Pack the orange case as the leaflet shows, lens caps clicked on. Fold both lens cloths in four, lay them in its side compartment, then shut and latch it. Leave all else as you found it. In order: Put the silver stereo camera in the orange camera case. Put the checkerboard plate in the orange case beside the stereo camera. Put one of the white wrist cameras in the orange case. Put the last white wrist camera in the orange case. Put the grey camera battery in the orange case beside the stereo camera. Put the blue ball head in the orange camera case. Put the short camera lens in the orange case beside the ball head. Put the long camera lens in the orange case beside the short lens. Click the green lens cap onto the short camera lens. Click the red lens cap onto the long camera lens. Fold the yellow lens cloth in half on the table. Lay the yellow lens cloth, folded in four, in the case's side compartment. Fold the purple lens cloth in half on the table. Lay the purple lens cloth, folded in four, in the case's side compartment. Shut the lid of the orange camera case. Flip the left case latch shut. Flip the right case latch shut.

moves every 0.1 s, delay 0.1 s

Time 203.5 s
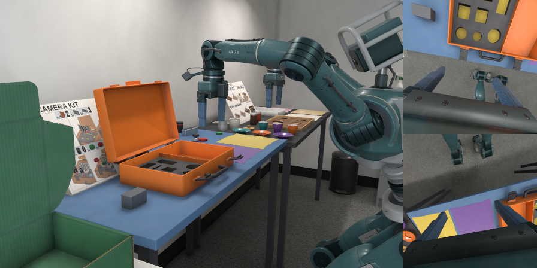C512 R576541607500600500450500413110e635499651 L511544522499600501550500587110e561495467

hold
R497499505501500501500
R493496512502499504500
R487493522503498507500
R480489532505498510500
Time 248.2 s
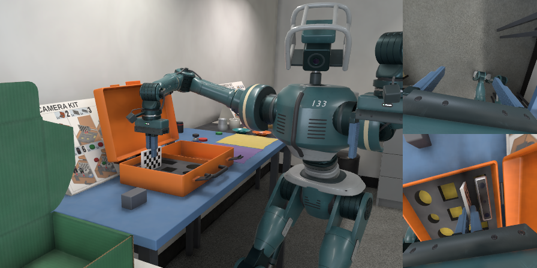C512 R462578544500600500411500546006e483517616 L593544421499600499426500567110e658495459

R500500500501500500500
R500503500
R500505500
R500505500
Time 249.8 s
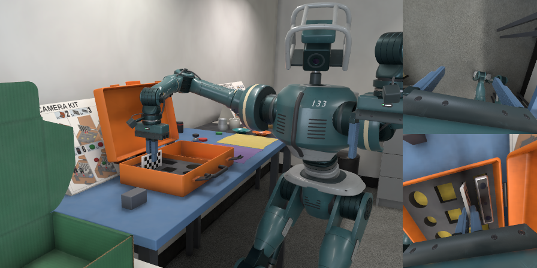C512 R462582544500600500411500546006e483518616 L593544422499600500426500567110e658495459

hold
hold
R500500500500500500516
hold
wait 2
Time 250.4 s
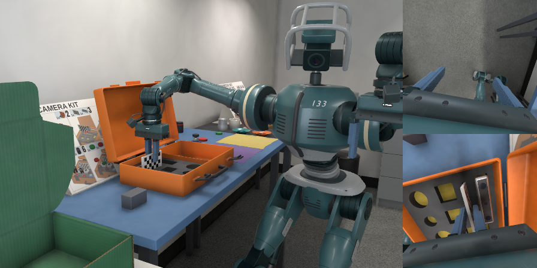C512 R462582544500600500411500546020e483518616 L593544421499600499426500567110e658495459

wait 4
R500498500 L500498500
R500491500e500492501 L500491500e500491500
R500483500e500483501 L500483500e500482500
R500477500e500478500 L500477500e500478500
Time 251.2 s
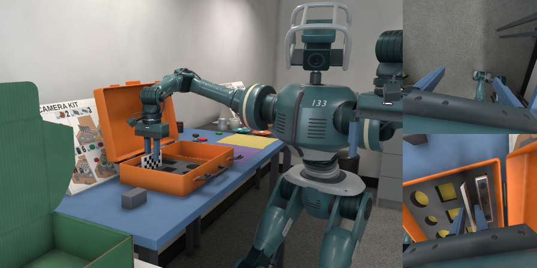C512 R462580544500600500411500546022e483516616 L593542421499600500426500567110e658493459

R500475500e501477500 L500475500e499478501
R500477500e501479500 L500477500e499479501
R500480500e500481501 L500480500e500481500
R500483500e500481500 L500483500e501481499
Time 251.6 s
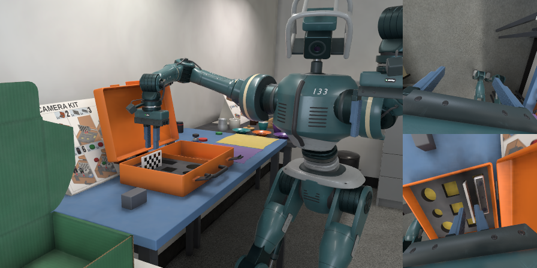C512 R462569544500600500411500546022e483506616 L593531422499600499426500567110e658483460

R500489500e499483500 L500489500e501483499
hold
L500500500
R500500500
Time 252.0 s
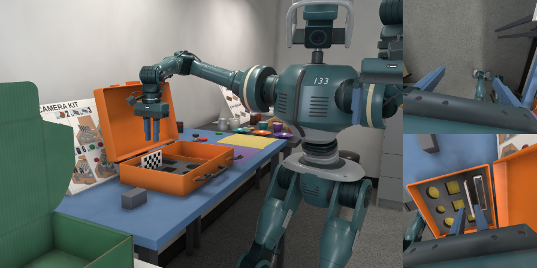C512 R462564544500600500411500546022e483500616 L593526422499600499426500567110e658477459

hold
hold
R504499505499500500540
R509498512499501500540
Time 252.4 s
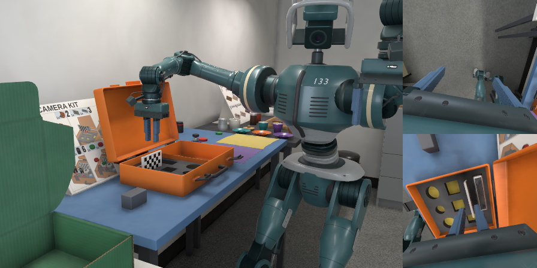C512 R462564544500600500411500546022e483500616 L593526422499600499426500567110e658477459

R516497520498501501540
R520496527498501501533
R522496531497501501500
R522497532497501501500
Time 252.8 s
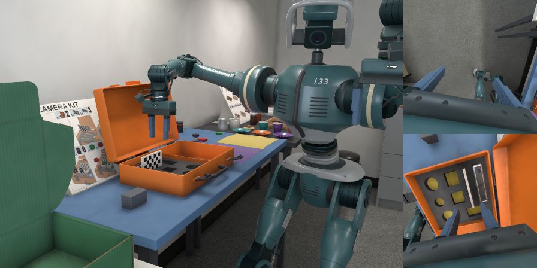C512 R468563553498600497412500547051e486505627 L593526422499600500426500567110e658477459

R522498533498501501500
R522498533498501501500
R521498533498502501500
R521499534498502501500e524550521
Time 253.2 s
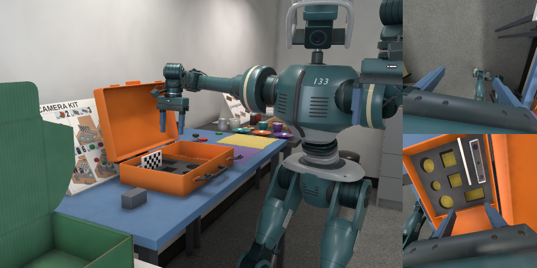C512 R478561567496600492413500548066e493523644 L593526422499600500426500567110e658477459

R521499534498501501500e528546520
R521500536498501500500e532539518
R521500539498502500500e539532521
R521501543498503501500e548522524
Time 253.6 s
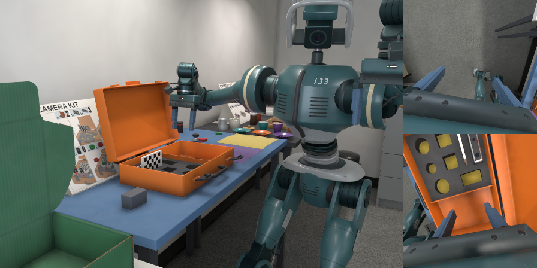C512 R487561582493599488414500551066e506544653 L593526422499600500426500567110e658477459

R521501546498503502500e558514527
R520501548499503501500e563509525
R519501549499503501500e566507518
R518502549498502501500e569507511
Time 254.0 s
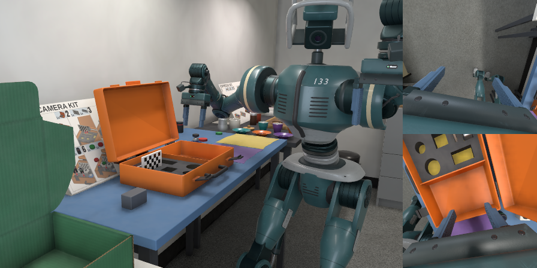C512 R495561602490598485416500555066e530552664 L593526422499600500426500567110e658477459

R516502548498502501500e565506505
R513503547498503502500e556505498
R509503543498503502500e545505495
R506503538498503501500e533503494
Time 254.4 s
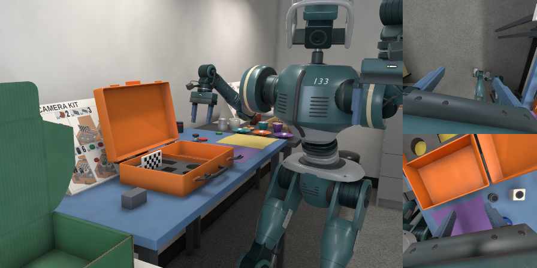C512 R502562623487597481419500558066e559555666 L593526422499600500426500567110e658477459

R502504532499503501500
R497505527499503501500
R490505520498503501500
R483506515499504501500
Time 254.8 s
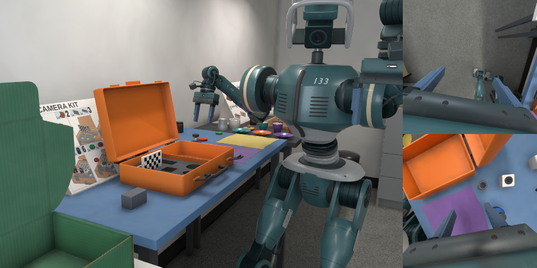C512 R503564638484597479421500562066e569557664 L593526422499600499426500567110e658477459

R474509515500505501500
R467512517500506501500
R463515518500506501500
R461517517500505501500
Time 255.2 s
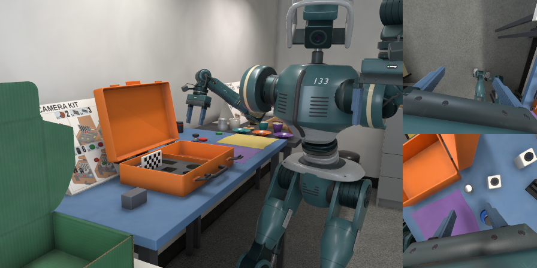C512 R492568645481596478426501567066e564557665 L593526422499600500426500567110e658477459

R464519512500504501500
R468520506500503501500
R472519499
R477518495
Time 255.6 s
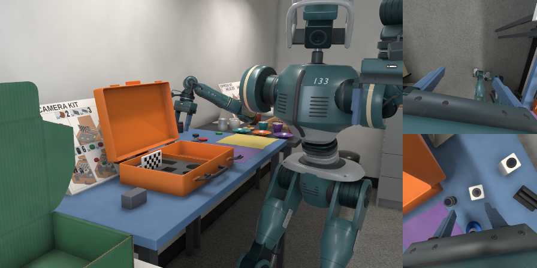C512 R476576650479595479430501572066e555557665 L593526422499600499426500567110e658477459

R484514494
R490509495
R495504498
R499501499
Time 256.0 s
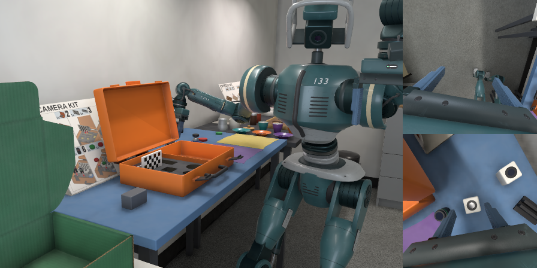C512 R468582648479595479430500572066e550558665 L593526422499600499426500567110e658477459

hold
hold
hold
R500507501
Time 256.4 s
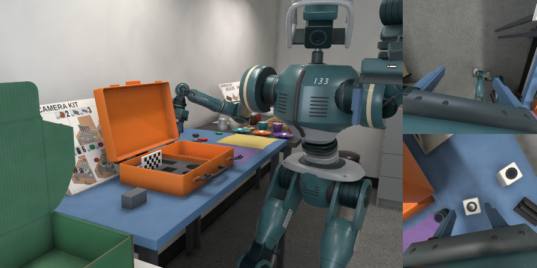C512 R468582648479595479430500572066e550558665 L593526422499600499426500567110e658477459

R499514501
R499516500
R499515500
R499516500501500500500
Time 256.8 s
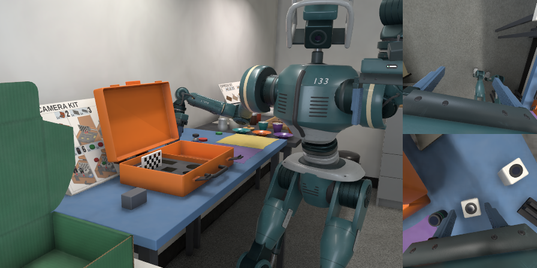C512 R468588648479595479430500572066e551559664 L593526422499600499426500567110e658477459

R499515500
R499509501
hold
hold
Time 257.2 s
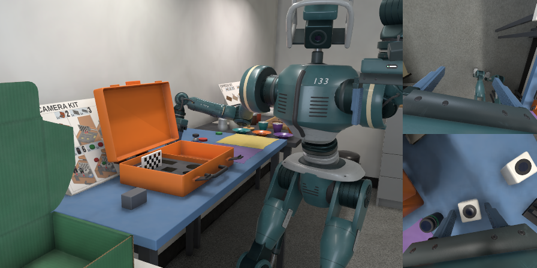C512 R467593648479596480430500572066e551560663 L593526422499600499426500567110e658477459

R500499500500500500493
hold
hold
R500500500500500500493
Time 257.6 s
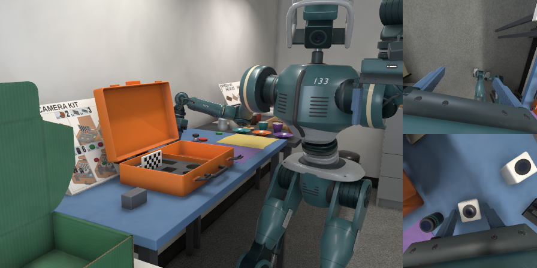C512 R467593648479596480430500572059e551560663 L593526422499600499426500567110e658477459

hold
R500500500500500500493
hold
R500500500500500500493
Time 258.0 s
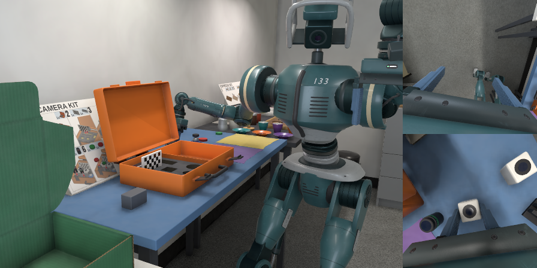C512 R467593648479596480430500572045e551560663 L593526422499600499426500567110e658477459

hold
R500500500500500500493
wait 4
R502492501
R504483502
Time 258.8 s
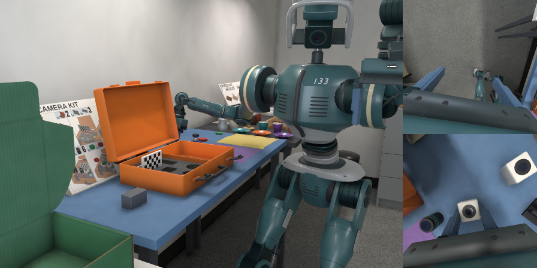C512 R467593648479596480430500572041e551560663 L593526422499600499426500567110e658477459

R508474504
R513467507
R523467509e511495503
R532470508
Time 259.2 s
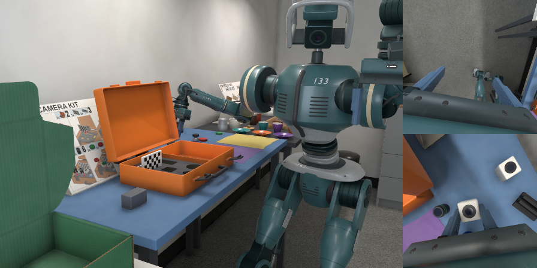C512 R472580650479596480430499572041e553557665 L593526422499600499426500567110e658477459

R535474500499498500500
R534478489499496499500
R536482477499494499500
R536484470499493500500
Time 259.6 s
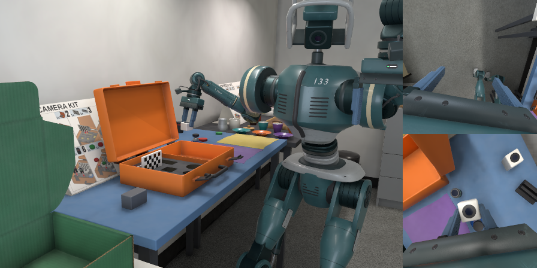C512 R488570649480596479428500569041e562557665 L593526422499600499426500567110e658477459

R531486469499492500500
R522489469499492499500
R509493469499493499500
R496495467499494500500
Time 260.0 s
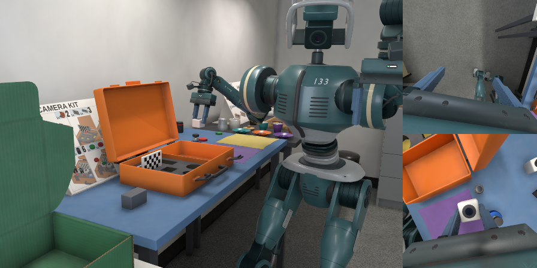C512 R500564636482596477420500560041e568557664 L593526422499600499426500567110e658477459

R487495462500495500500
R482496457500496500500
R479497453500496500500
R478497452499496500500
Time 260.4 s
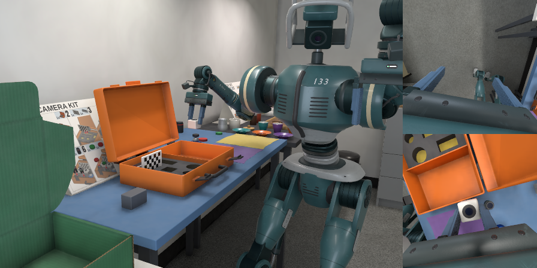C512 R494563618485596476416500554041e555554667 L593526422499600499426500567110e658477459

R480498453499496500500
R482499455499497501500e451493492
R483501457500497501500e453492489
R483502458e455489487
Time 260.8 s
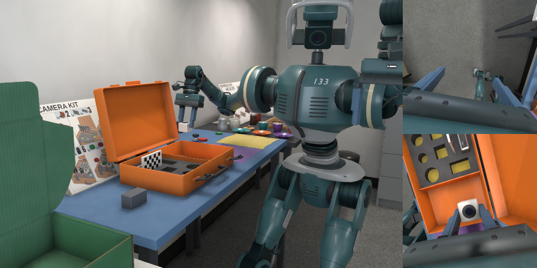C512 R486562597486596474413501549041e533549666 L593526422499600499426500567110e658477459

R484503458500498500500e457488485
R484503458500498501500
R485504458500498501500e461479481
R486504457
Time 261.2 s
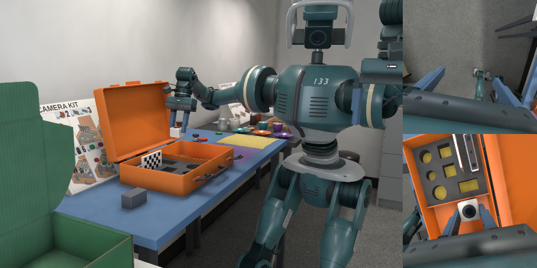C512 R480564579487596475411500546041e513542659 L593526422499600499426500567110e658477459

R487503456499499501500
R490504453
R492504452
R493504452
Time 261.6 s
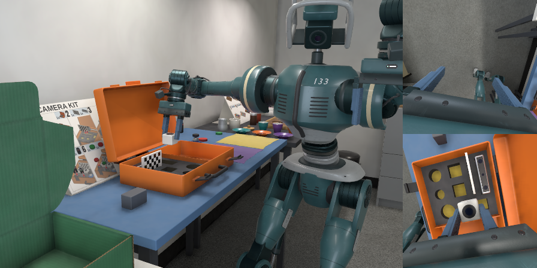C512 R476566559487596474411500545041e497528648 L593526422499600499426500567110e658477459

R493505453
R493507456499500501500e481461459
R491511463
R489514470e490478467
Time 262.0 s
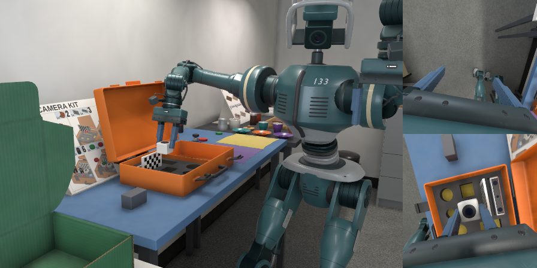C512 R473569539487596474411500545041e486510630 L593526422499600499426500567110e658477459

R490521478e493483471
R492524485e496485475
R494521491
R496514495
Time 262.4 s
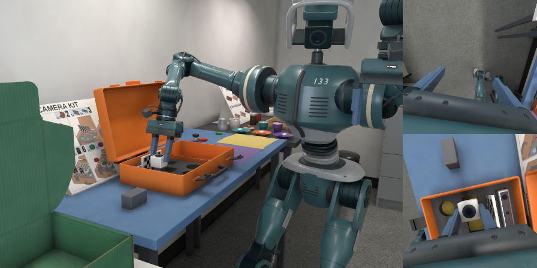C512 R470578530487596474411500545041e483501616 L593526422499600499426500567110e658477459

R498508498
hold
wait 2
R500501500
R500503500e500497497
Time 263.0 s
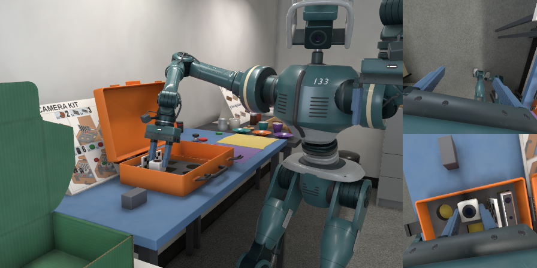C512 R469581529487596474411500545041e482501613 L593526422499600499426500567110e658477459

R499505500e501493495
R499505500e501494495
R500504500
R500504500500500501500
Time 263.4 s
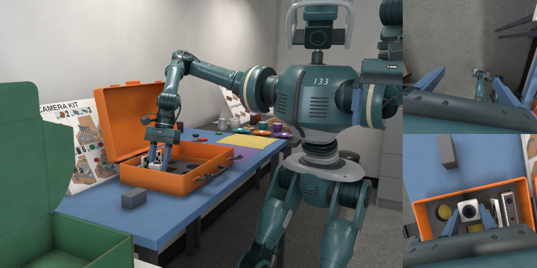C512 R469583529487596474411501545041e482500612 L593526422499600500426500567110e658477459

R500505500
R500505500
R500506500
R500506500
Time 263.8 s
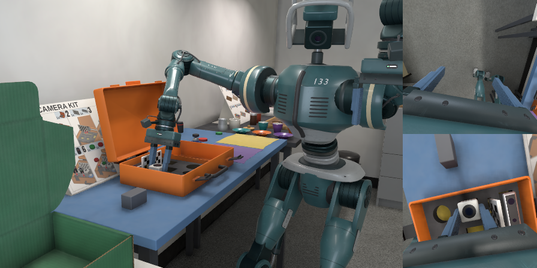C512 R469585529486596474411500545041e482500611 L593526422499600499426500567110e658477459

R500505500
R500505500
R500505500
R500505500e500497496
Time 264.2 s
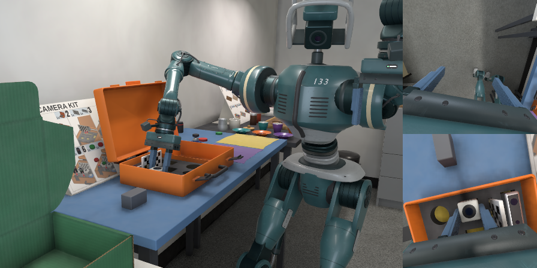C512 R469588529487596474411500545041e481500610 L593526422499600499426500567110e658477459

R500500500e500500500
hold
hold
hold
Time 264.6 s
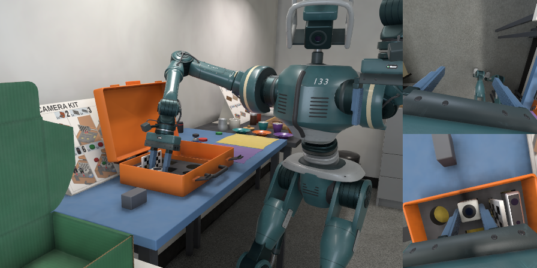C512 R469588529487596474411500545041e481500610 L593526422499600499426500567110e658477459

hold
hold
R500500500500500500510
R500500500500500500507
hold
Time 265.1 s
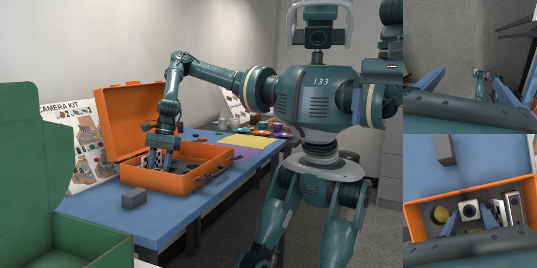C512 R469588529487596474411500545050e481500610 L593526422499600499426500567110e658477459

R500495500
R500486500
R500475500
R500467500500500500516
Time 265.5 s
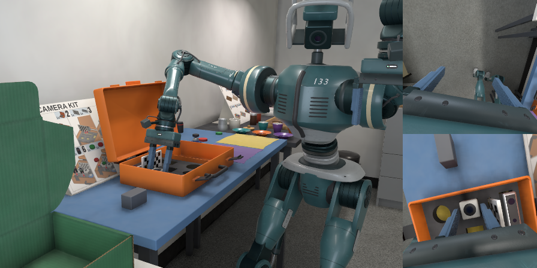C512 R469584529487596474411500545048e482499611 L593526422499600499426500567110e658477459

R501468502
R501475504
R502482512
R504486523500501499500
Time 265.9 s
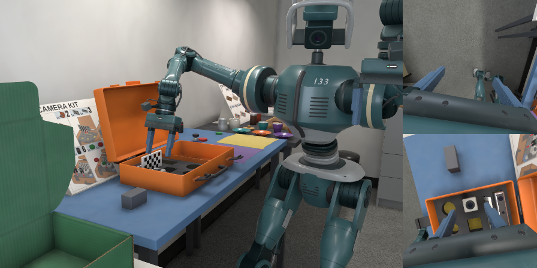C512 R469571531486595474411500545064e484496615 L593526422499600500426500567110e658477459

R506489534
R508490542e513537550
R510492547
R512494548
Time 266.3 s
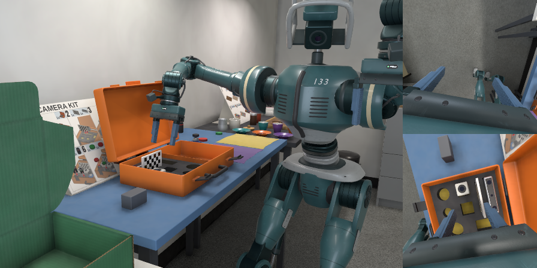C512 R472566547486595473411500546064e489505633 L593526422499600500426500567110e658477459

R513496547501500499500e523582530
R512497548e529575522
R512498547e531559515
R512498543501501499500e531541514
